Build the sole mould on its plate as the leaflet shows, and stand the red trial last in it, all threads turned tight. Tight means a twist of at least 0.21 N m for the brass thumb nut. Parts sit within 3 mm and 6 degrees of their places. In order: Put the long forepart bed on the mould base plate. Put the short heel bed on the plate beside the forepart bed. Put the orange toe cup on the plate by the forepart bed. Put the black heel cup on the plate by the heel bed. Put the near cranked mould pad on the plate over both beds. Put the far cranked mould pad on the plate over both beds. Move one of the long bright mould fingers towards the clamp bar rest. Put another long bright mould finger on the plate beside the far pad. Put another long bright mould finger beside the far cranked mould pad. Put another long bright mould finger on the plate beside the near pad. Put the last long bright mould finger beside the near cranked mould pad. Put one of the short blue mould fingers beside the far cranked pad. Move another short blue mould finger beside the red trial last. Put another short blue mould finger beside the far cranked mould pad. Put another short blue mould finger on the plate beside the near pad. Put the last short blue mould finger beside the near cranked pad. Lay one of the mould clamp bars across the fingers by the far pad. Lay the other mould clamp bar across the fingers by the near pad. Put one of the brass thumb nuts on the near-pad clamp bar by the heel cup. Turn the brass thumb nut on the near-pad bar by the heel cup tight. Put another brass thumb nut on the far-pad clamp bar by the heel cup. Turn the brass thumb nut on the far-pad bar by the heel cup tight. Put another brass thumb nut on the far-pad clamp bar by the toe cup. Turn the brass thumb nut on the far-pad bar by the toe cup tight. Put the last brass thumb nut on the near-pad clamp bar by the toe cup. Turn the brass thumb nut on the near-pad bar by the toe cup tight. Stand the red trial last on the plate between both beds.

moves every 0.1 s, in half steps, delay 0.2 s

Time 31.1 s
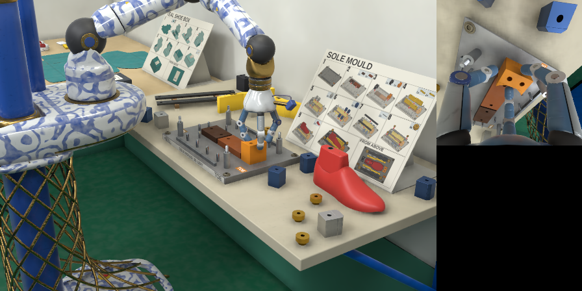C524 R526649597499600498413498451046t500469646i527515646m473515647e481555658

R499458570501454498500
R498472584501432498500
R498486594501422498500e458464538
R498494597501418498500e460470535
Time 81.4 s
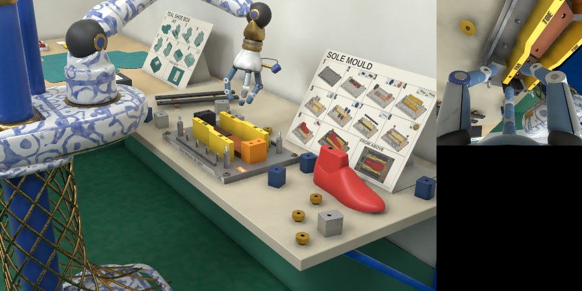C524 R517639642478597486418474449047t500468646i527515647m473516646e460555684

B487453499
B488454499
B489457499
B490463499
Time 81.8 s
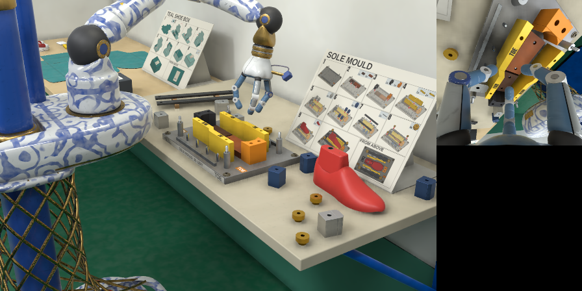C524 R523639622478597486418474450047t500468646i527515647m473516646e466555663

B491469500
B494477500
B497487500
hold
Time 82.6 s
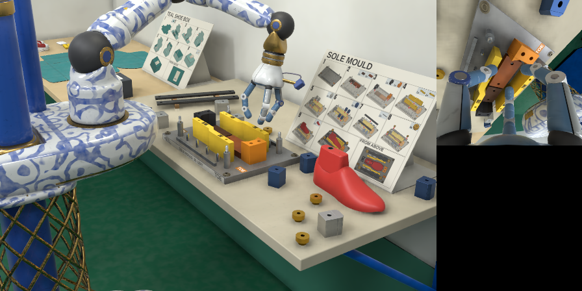C524 R527639607478597486418474450047t500468646i527515647m473516646e470555649

R509500472507476500500
R513500457511464499500
R517502442512454497500t500497500i503502500m497502500
R521502430512442497500
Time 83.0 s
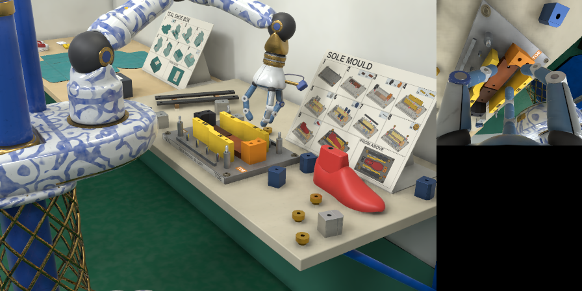C524 R529639601481597488427477435047t500468646i527515647m473516646e473552645

R525502418514432495500
R527502412515428494500e534472436
R525500411514426495500m499500500e534476430
R525500411510424493500e530476425
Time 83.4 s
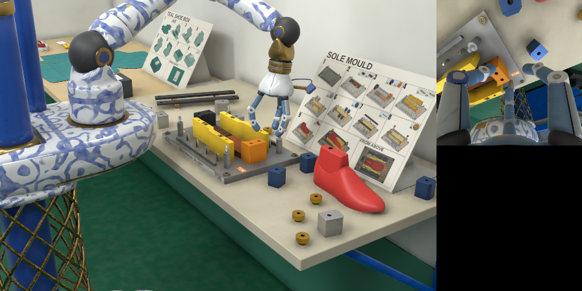C524 R535640584489599491467488406053t500466646i530517647m470518646e480546632

R525502411509424492500
R527502410509424492500
R527502412507424490500
R527502412506424489500
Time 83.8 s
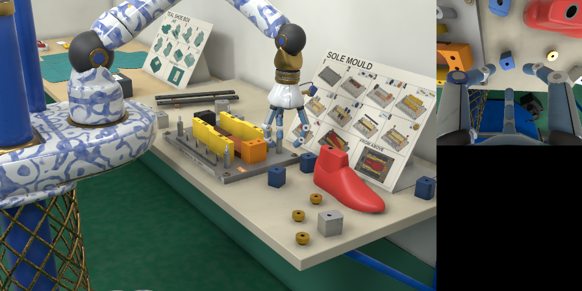C524 R541640564497600495524496403054t500466646i530517647m470517646e486542614

R527502410501424488500
R525504411500424487500e513502417
R524504413500424487500e512508416
R525506411498424486500
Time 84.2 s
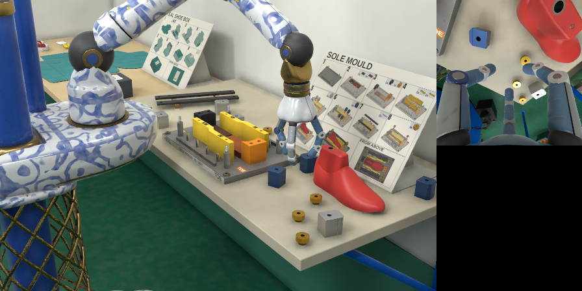C524 R547641545506600499573495432054t500466646i530517647m470517646e490541595

R527508410497424485500
R527510412495426484500
R526512414494426485500
R523516421491432485500
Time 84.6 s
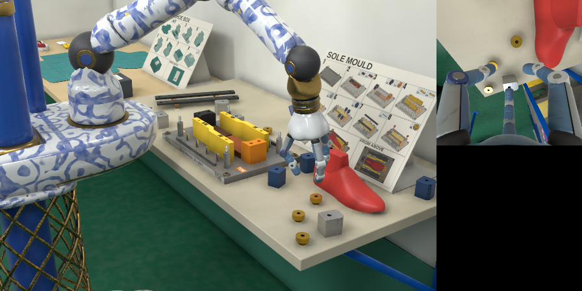C524 R553643525516599504598485483054t500466646i530517647m470517646e492545575

R518520433491442485500
R514522453496462489500
R510524470498480493500
R505516486498490496500
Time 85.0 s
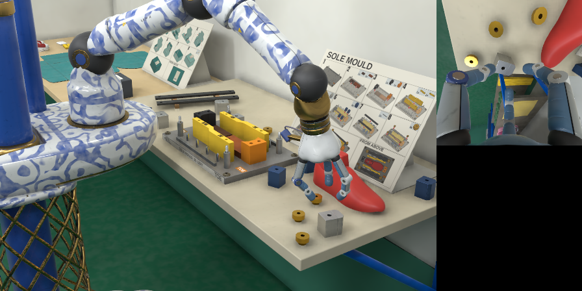C524 R557647511522597507594477525054t500466646i530517647m470517646e491553559

hold
hold
R499518504
R499538504
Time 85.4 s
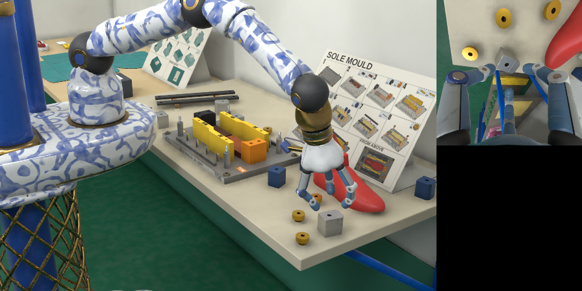C524 R558649509523597508592476530054t500466646i530517647m470517646e491555557

R498544503
R498542503t500502500i498499500m502499500e512524501
R500532503t500507500i493496500m507496500
R500524500t500511500i490494500m510494500
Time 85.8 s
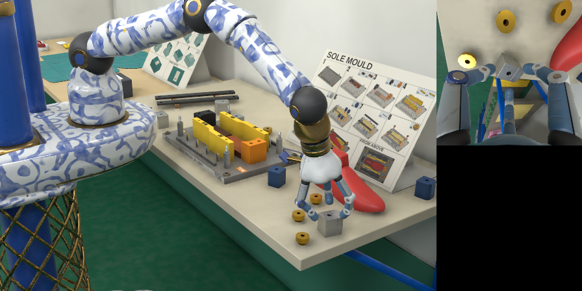C524 R558658510523597508592475530053t500466646i530517647m470517646e493559557

R498512499t500511500i489494500m510494500
Rt500508500i493496500m505497500
Rt500502498i492496496m508496496
Rt500511494i480489489m520490489
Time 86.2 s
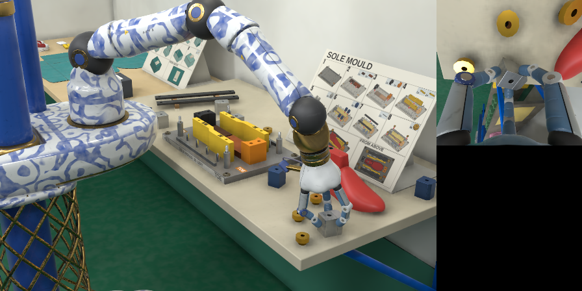C524 R558661510523597508592475530036t500477647i524513648m475513648e494561556

R500498500t500519489i470484480m531484481
R500478500t500520489i469484480m531484481
R500456500t500519490i470487482m531486482
R500430500t500515492i469490482m531489482
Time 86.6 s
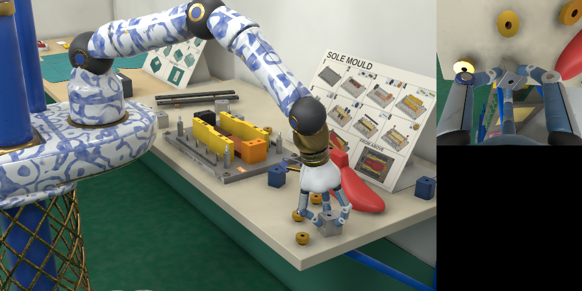C524 R558660510523597508592476530029t500481643i523508645m477509646e494560557

R499412502t500513493
R499406504499504502500
R496412512502512504500t500513494i468491482
R491434531505524506500m532490482
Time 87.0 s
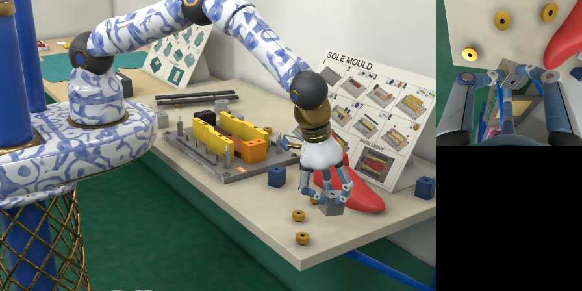C524 R557643510523597507593476529028t500482643i523508645m477509646e491551560

R487458550507536508500
R482478579507550510500t500512494m533490481
R474490599506560512500e499462593
R472496612507566513500i467491481m533490480
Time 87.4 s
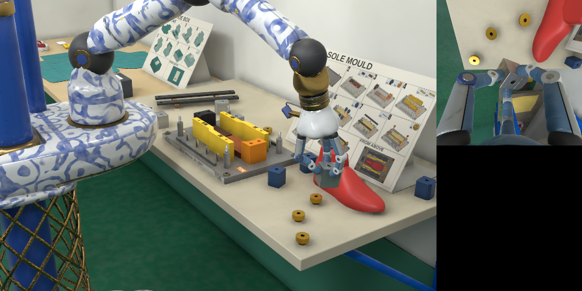C524 R555634521519598505598481501028t500482643i522509645m477509646e489541571

R471498616506572515500
R468498617505574514500m534490480
R470496618503572512500t500511495
R470496618502572514500i466491480m534491480
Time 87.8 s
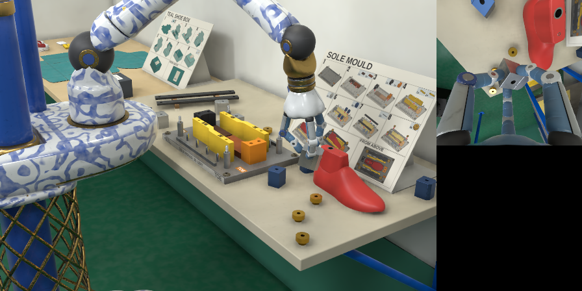C524 R548634546511599501586491450028t500483643i522509645m477509646e486535593

R470498618500572513500t500510495e478504601
R470498618499572512500e472508602
R470498618497572510500i466492480m533491481e468512594
R469498620495574509500t500509495e464516593
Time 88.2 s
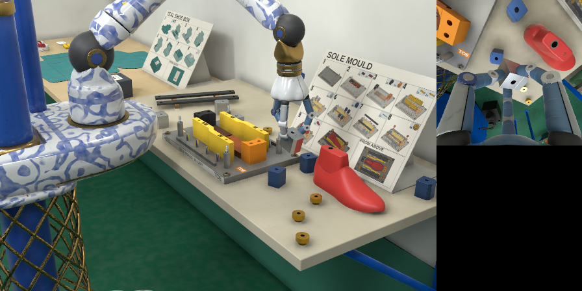C524 R541634572502600497548497412028t500483643i522509645m477509646e480534615

R469498620495574509500e462522589
R469498615494572508500t500509496
R468498617491572508500t500508496i466492480m534492480
R470496618490572507500
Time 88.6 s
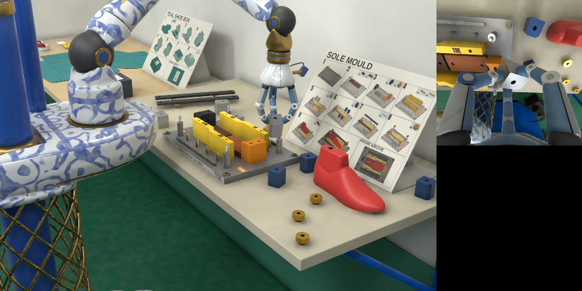C524 R534634597494600494494494400028t500483643i522509645m477509646e471538634

R471496616488572506500i466493480
R471498614486572505500i466493481e461544564
R470500611486570505500t500507497
R472504599486562505500m534493480
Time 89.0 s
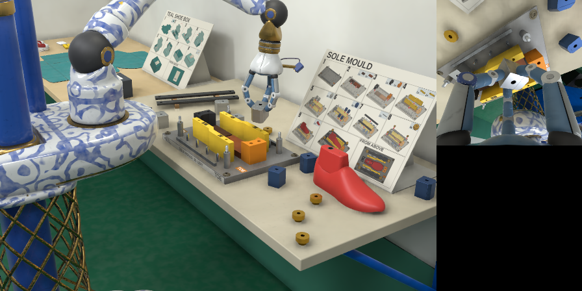C524 R528633623486599490443484419028t500483643i522509645m477509646e462546650

R479512577488550503500i466493480
R487532553493532502500
R493550532496516502500i466494480m535493480
R497550513499506502500t500506497
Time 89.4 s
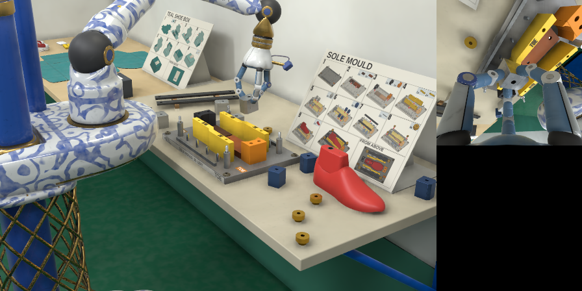C524 R523638641480597488418476448028t500482643i522509645m477509646e457554657

R499542502
R500522497i466494481
Rm535494480
Rt500505498
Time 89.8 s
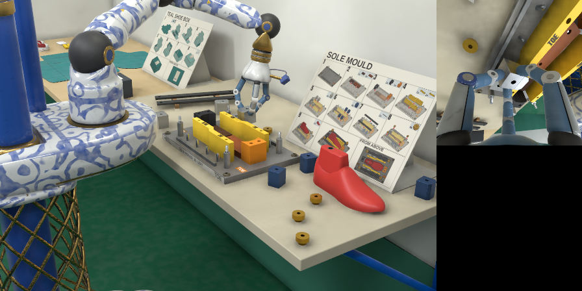C524 R522647643479597488417475450029t500482643i522509645m477509646e459560659

R500496500i465495481
R500500500
R498510496495500506500
R499520492492500514500t500504498m536494479e526538499
R501524496493498512500i465495480e521534499
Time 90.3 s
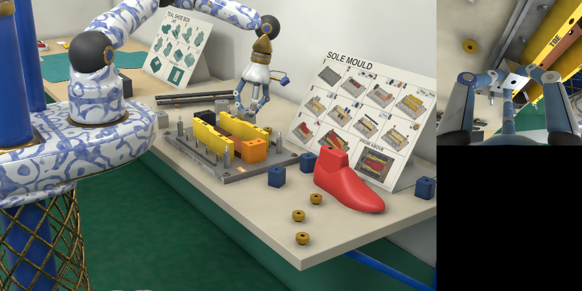C524 R522648643478597487417475450029t500482643i522510645m477510646e460561659

R501524498e513522500
R498522499500500500500
R500520500t500503499m536495479
R500510500
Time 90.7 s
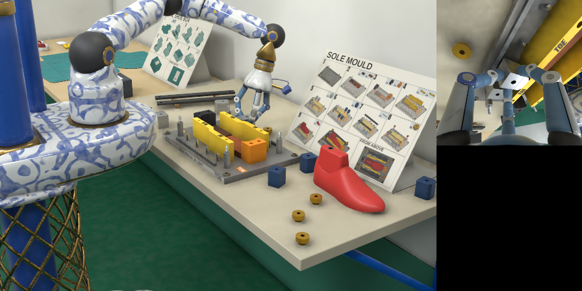C524 R522654642472595483419468450029t500482643i522510645m477510646e463567659

R500500500
hold
hold
R498500499t500502499i481495491m520495491
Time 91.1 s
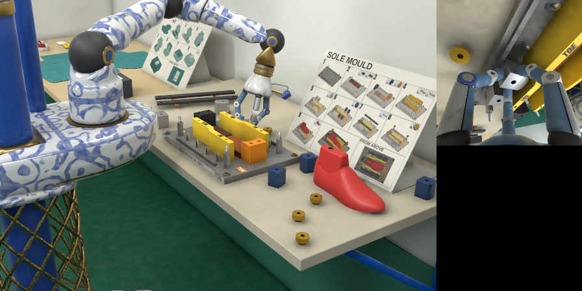C524 R522656642473595484419468451029t500482643i522509645m477510646e463568659

Rt500499500i499500500m501500500
R500498500i501501500m499501500
Rt500498500
Rt500498500i501502500m499502500
Rt500497500i501502500m499502500
Rt500496500i503503500m497503500
Rt500497500
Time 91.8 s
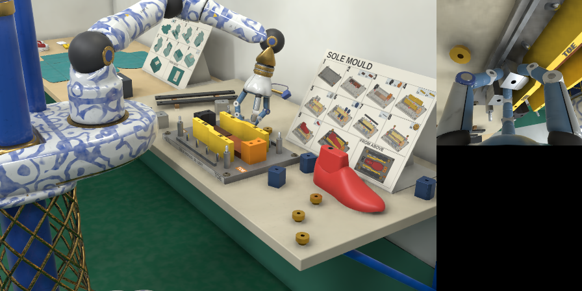C524 R522656642472595484419468451035t500479644i525511646m474511646e463568659

Ri501501500m497502500
hold
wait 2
R498480506m497500500
R496462512502496501500
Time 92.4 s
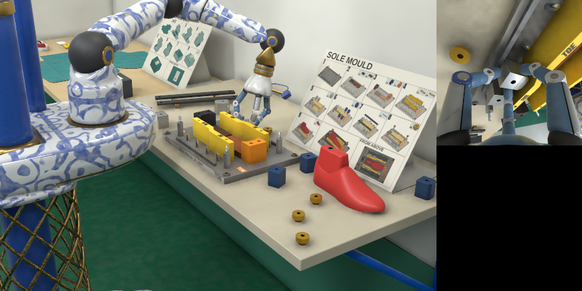C524 R522656642472595484419468451040t500476644i527513646m473513646e463568659

R491462521506482502500t500498501m501500500
R490468530511466506500t500495502i500502501m502501501
R490478530515448509500t500494503m502502501
R495486524520436510500t500493502i503504501m499503501
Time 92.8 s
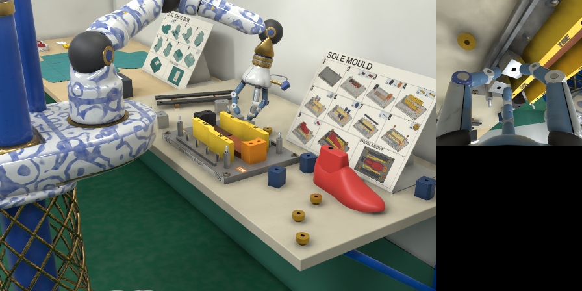C524 R520648646473595484428469438042t500474645i527513646m471514646e460562659

R495490524521430511500t500494501i503503500m498503500e498482493
R492492524524426511500e496484495
R492492527526422512500t500497500
R492494527524420511500i501501500
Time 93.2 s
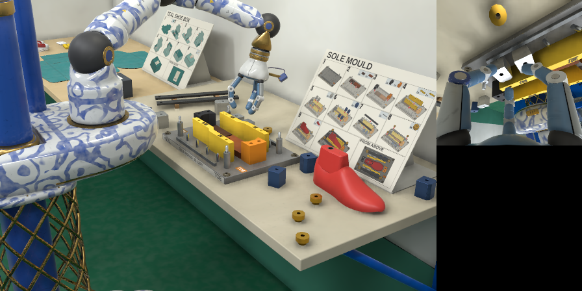C524 R519646652473595485472478407052t500466647i529517647m471517647e460558657

R492496527524422511500
R492496527524422511500
R492496527525420509500
R492498527525422509500
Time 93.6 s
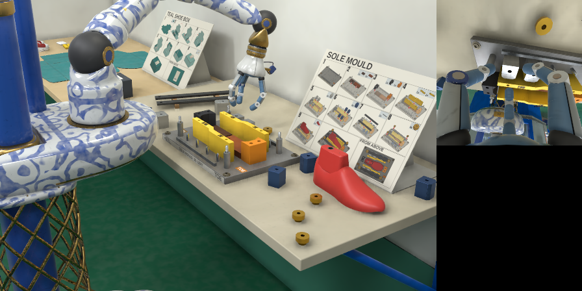C524 R517645658473595487532496406054t500465647i530517647m470517647e460553655

R492498527523422510500e502490494
R492498527523422510500e501492496
R491500528525422509500e505490491
R492500527525420509500
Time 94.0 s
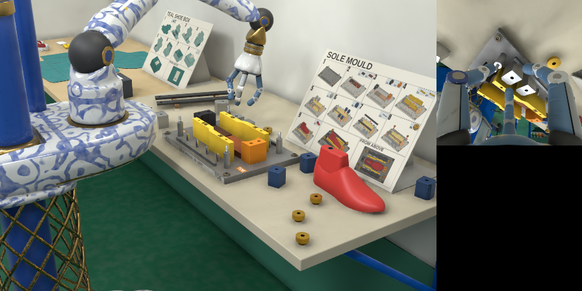C524 R515645664473596488580515442054t500465647i530517647m470517647e461550653

R492500524524422508500
R491498528524422508500
R491498528524422508500
R492500527525420507500
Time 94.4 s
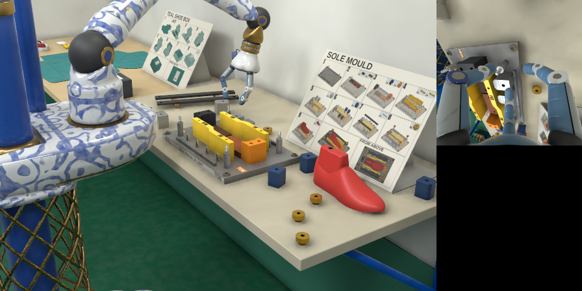C524 R513645670474596490596527502054t500465647i530517647m470517647e462548650

R492500527524422505500
R492498527522422507500e506500495
R492498527522420507500e505500496
R492500527524422505500e508498493
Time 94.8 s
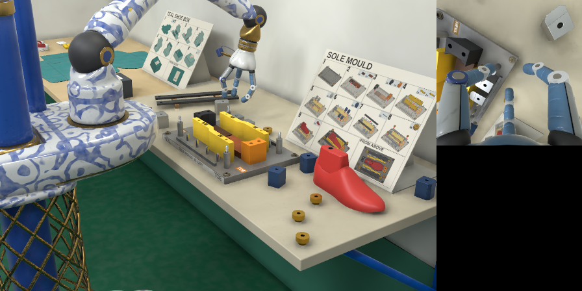C524 R512645676474596491575526561054t500465647i530517647m470517647e464547648

R491500525524422505500e509498492
R491500525524420505500e508500493
R492500527524420505500
R492500527522422504500
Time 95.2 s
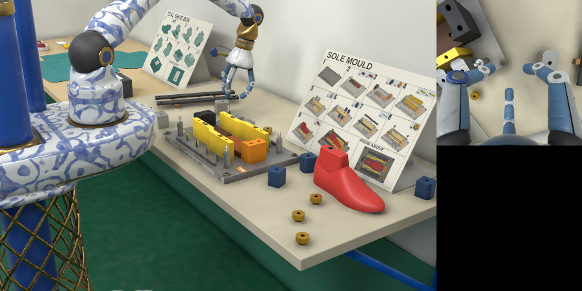C524 R510645682475597493524513596054t500465647i530517647m470517647e466546647

R492500527522420504500
R492500527524420505500
R492500527524420505500
R492502527523422503500
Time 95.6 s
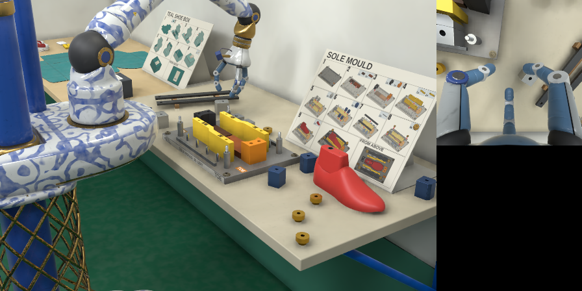C524 R508645689475597494464496593054t500465647i530517647m470517647e468548645

R491502528523422503500
R492502527523420503500
R492502527523420503500e506510502
R492504524522424501500
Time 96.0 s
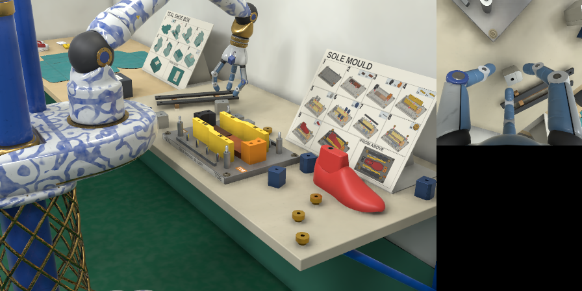C524 R506646695475597496417481553054t500465647i530517647m470517647e471549644

R492506524520428500500
R494506521519438502500
R493514522512460501500
R493520522506482499500
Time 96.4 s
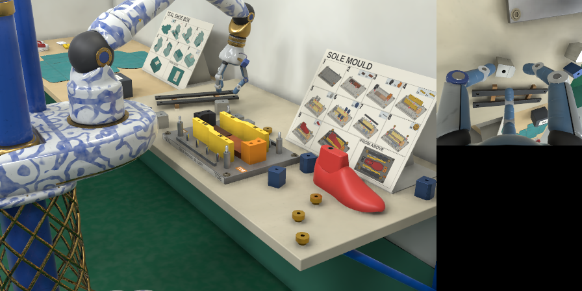C524 R505647700476597497403476499054t500465647i530517647m470517647e473552645

R495514514503494500500
hold
hold
hold
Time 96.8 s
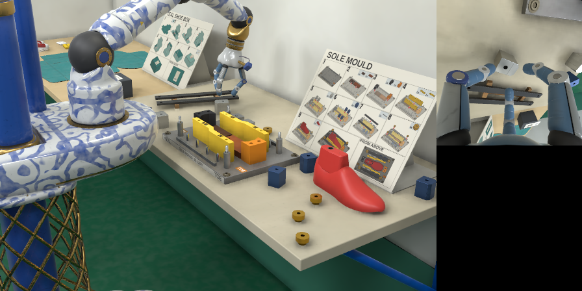C524 R504650703476597498403476490054t500465647i530517647m470517647e473555646

R500518503500500500500
R500534503500498500500
R500542503
R502540501t500503500i497499500m502499500
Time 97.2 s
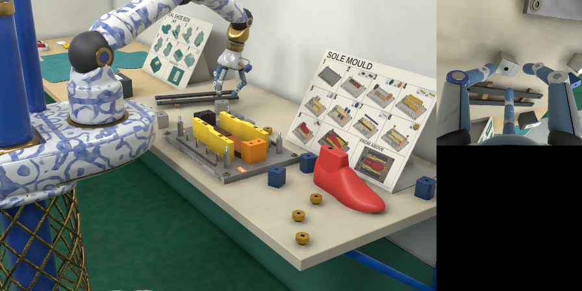C524 R504654703476597497404476490054t500465647i530517647m470517647e474558647

R500530500t500508500i493496500m507496500
R500520500t500512500i489494500m510494500
R498512499t500512500i489494500m510494500
Rt500504500i497498500m501500500
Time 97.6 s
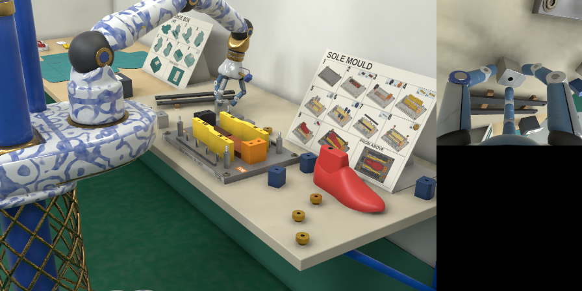C524 R504661704476597497404476489041t500472647i525515647m475514647e475562648

Rt500503498i492496496m509496496
Rt500512493i480489488m521489488
R500496500t500521488i470484480m532484480
R500478500i470485481
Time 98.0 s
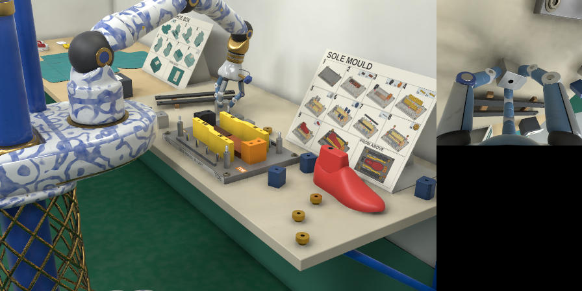C524 R504661704476597497404476489035t500477646i523512646m476512646e475562648

R500454500500498500500i470488482m531487482
R496428502500496500500t500513493
R494410505500494500500i469490482m531489482
R484408508500492500500
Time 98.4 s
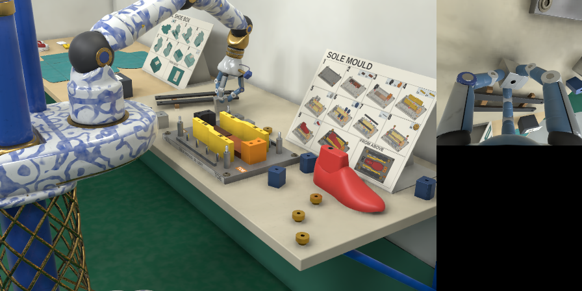C524 R504653704476597497404476488028t500482643i522508645m477509645e473557647

R473422512499492502500i469491482
R464450518499492502500
R461478521500494500500t500512494i468491482m532490482e475486513
R461500521500496500500
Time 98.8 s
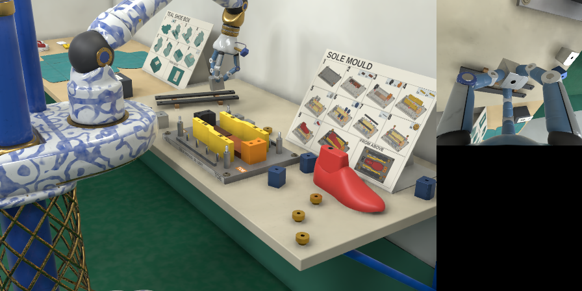C524 R498637707477597496404476482028t500483643i522509645m477509645e469549646

R464508518499496502500m533490481
R480506510i467491481
R493500502502500501500t500511495i467492481
hold
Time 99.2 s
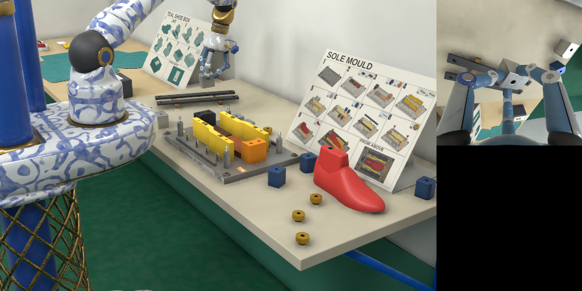C524 R491638710477597494405476480028t500483643i522509645m477509645e465549649

Rt500510495m534490480
hold
Ri466492480
hold
R501494498m534491480
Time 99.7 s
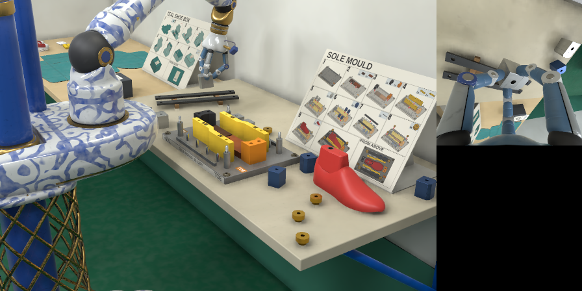C524 R491639710476597495405476480028t500483643i522509645m477509645e465549649

Rt500509496m534491481
hold
Rt500508496
Rm534492480
B500497500
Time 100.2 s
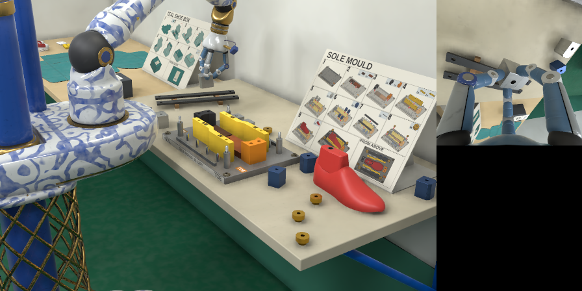C524 R491638710476597495405476480028t500483643i522509645m477509645e465549649

Ri465493480 B501491500
Rt500507497 B502481500
B503471500
Ri466493481m534493481 B503463500
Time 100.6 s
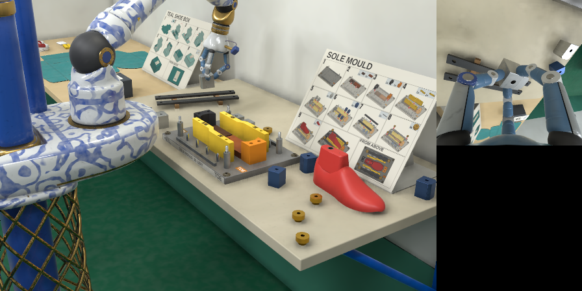C524 R494638707476597495405476480028t500483643i522510645m477509645e468549645

B504455500
Ri466494480 B505447500
Rt500506497i465494480 B506442499
Rm535493480 B506439499
